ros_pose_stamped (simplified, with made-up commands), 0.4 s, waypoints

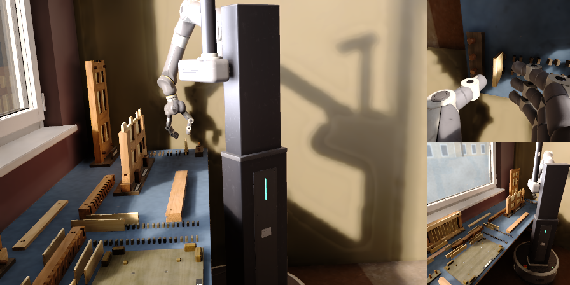R 617 -87 119, -11 -18 -98, 53 82 -21, 42, tips 0 -34 176, 30 31 179, 0 32 178, -30 31 178. Base. Camera -1325 981 529, 82 -53 -21, -55 -83 -4
pose: {position: {x: 0.6165, y: -0.0869, z: 0.1193}, orientation: {x: -0.281, y: -0.954, z: 0.102, w: 0.029}}
gripper: {position: 0.0423}
thumb: {thumb_x: 0.0000, thumb_y: -0.0341, thumb_z: 0.1762}
index: {index_x: 0.0303, index_y: 0.0310, index_z: 0.1786}
middle: {middle_x: 0.0000, middle_y: 0.0315, middle_z: 0.1783}
ring: {ring_x: -0.0303, ring_y: 0.0315, ring_z: 0.1782}
base: {forward: 0.0000, left: 0.0000, turn_left: 0.000}

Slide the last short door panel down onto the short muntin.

pose: {position: {x: 0.6130, y: -0.0877, z: 0.0718}, orientation: {x: -0.277, y: -0.955, z: 0.098, w: 0.027}}
thumb: {thumb_x: 0.0000, thumb_y: -0.0336, thumb_z: 0.1762}
index: {index_x: 0.0303, index_y: 0.0311, index_z: 0.1786}
middle: {middle_x: 0.0000, middle_y: 0.0316, middle_z: 0.1782}
ring: {ring_x: -0.0303, ring_y: 0.0313, ring_z: 0.1781}
